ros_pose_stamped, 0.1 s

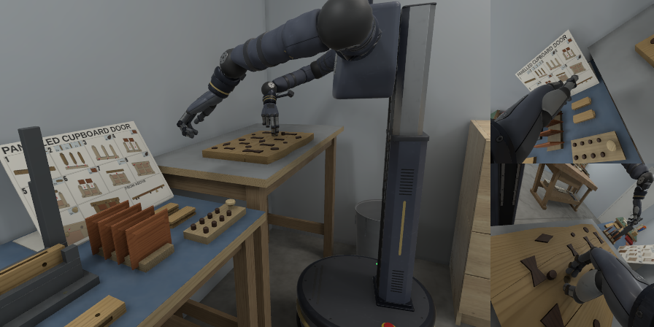R 391 -180 884, -2 7 -100, -26 96 7, 19, tips 15 29 124, 24 62 126, 7 63 125, -10 42 58, -22 41 53. L 467 385 973, 0 0 -100, -100 0 0, 0, tips 64 -96 80, 23 -81 105, 5 -84 111, -13 -78 106, -32 -69 91. Base. Camera 92 1173 1133, 30 -91 -27, -95 -30 -5
right_pose: {position: {x: 0.3909, y: -0.1803, z: 0.8839}, orientation: {x: 0.130, y: -0.991, z: -0.034, w: 0.005}}
right_gripper: {position: 0.0189}
right_thumb: {thumb_x: 0.0150, thumb_y: 0.0285, thumb_z: 0.1239}
right_index: {index_x: 0.0238, index_y: 0.0623, index_z: 0.1257}
right_middle: {middle_x: 0.0066, middle_y: 0.0625, middle_z: 0.1250}
right_ring: {ring_x: -0.0098, ring_y: 0.0421, ring_z: 0.0582}
right_little: {little_x: -0.0216, little_y: 0.0413, little_z: 0.0526}
left_pose: {position: {x: 0.4667, y: 0.3850, z: 0.9727}, orientation: {x: -0.707, y: 0.708, z: 0.000, w: 0.002}}
left_gripper: {position: 0.0000}
left_thumb: {thumb_x: 0.0642, thumb_y: -0.0960, thumb_z: 0.0797}
left_index: {index_x: 0.0232, index_y: -0.0806, index_z: 0.1048}
left_middle: {middle_x: 0.0045, middle_y: -0.0842, middle_z: 0.1108}
left_ring: {ring_x: -0.0134, ring_y: -0.0780, ring_z: 0.1059}
left_little: {little_x: -0.0315, little_y: -0.0686, little_z: 0.0911}
base: {forward: 0.0000, left: 0.0000, turn_left: 0.000}

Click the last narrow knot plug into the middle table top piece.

right_pose: {position: {x: 0.3910, y: -0.1803, z: 0.8838}, orientation: {x: 0.130, y: -0.991, z: -0.034, w: 0.005}}
right_gripper: {position: 0.0209}
right_thumb: {thumb_x: 0.0150, thumb_y: 0.0269, thumb_z: 0.1239}
right_index: {index_x: 0.0238, index_y: 0.0627, index_z: 0.1257}
right_middle: {middle_x: 0.0065, middle_y: 0.0629, middle_z: 0.1250}
right_ring: {ring_x: -0.0098, ring_y: 0.0421, ring_z: 0.0581}
right_little: {little_x: -0.0209, little_y: 0.0410, little_z: 0.0534}
left_pose: {position: {x: 0.4666, y: 0.3849, z: 0.9727}, orientation: {x: -0.707, y: 0.708, z: 0.000, w: 0.002}}
left_thumb: {thumb_x: 0.0636, thumb_y: -0.0965, thumb_z: 0.0792}
left_index: {index_x: 0.0233, index_y: -0.0805, index_z: 0.1048}
left_ring: {ring_x: -0.0134, ring_y: -0.0779, ring_z: 0.1059}
left_little: {little_x: -0.0316, little_y: -0.0692, little_z: 0.0917}
